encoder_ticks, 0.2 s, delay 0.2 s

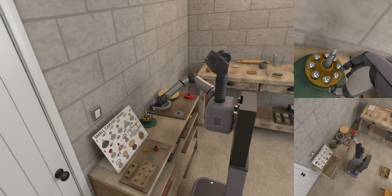R joints 114 34 48 95 -120 -49 120, 615 -117 105, 20 28 -94, 82 -57 0, 22, tips 13 16 106, 13 64 107, 5 36 69, -9 34 55. Torso joints 784. Base. Camera -53 1057 976, 45 -76 -47, -88 -46 -11
3341,2437,2595,3131,688,1487,3409,22,13,16,106,13,64,107,5,36,69,-9,34,55,784,0,0,2048

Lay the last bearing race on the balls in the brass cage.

3341,2437,2595,3131,687,1486,3409,81,13,-11,103,20,89,104,5,86,105,-9,34,55,784,0,0,2048
